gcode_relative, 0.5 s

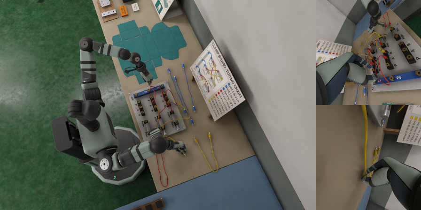R 494 -251 813, 20 -69 -70, 96 27 1, 0, tips 12 31 104, 13 52 106, 5 36 58, -9 34 52. L 421 228 987, -1 0 -100, -45 89 0, 13, tips 12 -22 104, 13 -57 106, 6 -37 62, -8 -34 55. Base. Camera 317 -449 2408, 8 33 -94, 94 -33 -4

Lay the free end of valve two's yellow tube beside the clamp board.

T1 G91 G1 X4.7 Y31.6 Z92.7 A15.9 B4.6 C2.0 S0.0
T1 M100 (thumb) -0.6 -7.5 2.3
T1 M100 (index) -0.6 7.6 2.8
T1 M100 (middle) 0.1 1.2 -1.9
T1 M100 (ring) 0.0 1.0 -1.6
T2 G91 G1 X-0.1 Y0.1 Z0.0 A0.0 B0.0 C0.0 S12.6
